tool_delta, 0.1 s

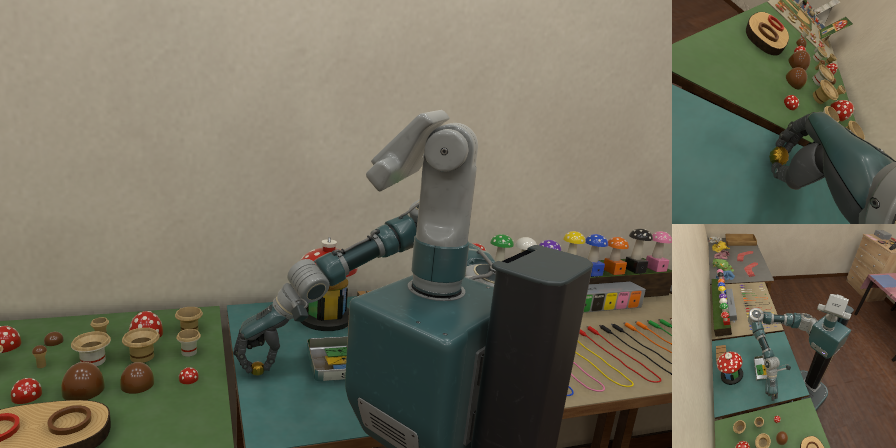R -144 627 991, -1 100 0, -100 -1 -9, 22, tips 15 28 124, 24 64 125, 6 64 125, -10 41 58, -22 40 53. Base. Camera 653, 1 29 96, 100 -5 0

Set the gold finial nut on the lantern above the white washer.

R491495473500500499485t503519494i498490497m500491497r500501499l500501499 B500500500
